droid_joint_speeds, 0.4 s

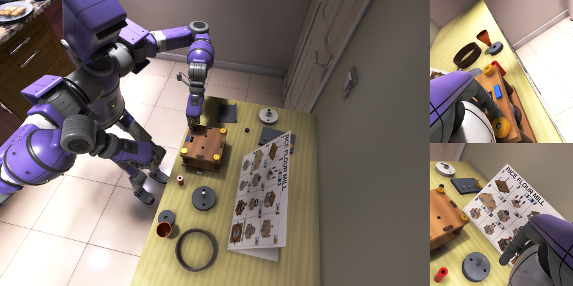R joints 137 69 -79 114 102 -77 12, 459 -216 1162, 0 0 -100, 80 61 0, 28, tips 15 17 124, 15 76 125, 6 44 74, -10 40 66. L joints 103 66 -77 131 88 -56 -3, 398 115 974, 0 0 -100, -39 92 0, 28, tips 15 -19 125, 15 -80 126, 7 -44 74, -10 -40 66. Torso joints 422. Base. Camera 798 -405 1786, -27 48 -83, 87 50 1

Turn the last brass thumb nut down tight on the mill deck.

[0.00, 0.00, 0.00, 0.00, 0.00, 0.00, 0.00, 0.71, 0.000, 0.000, 0.000, 0.000, 0.000, 0.000, 0.000, 0.000, 0.000, 0.000, 0.000, 0.000, -0.02, 0.06, 0.01, 0.08, -0.02, 0.01, 0.03, 0.88, 0.000, 0.000, 0.000, 0.000, 0.009, 0.000, 0.000, 0.000, 0.000, 0.000, 0.000, 0.000, 0.000, 0.000, 0.000, 0.000]
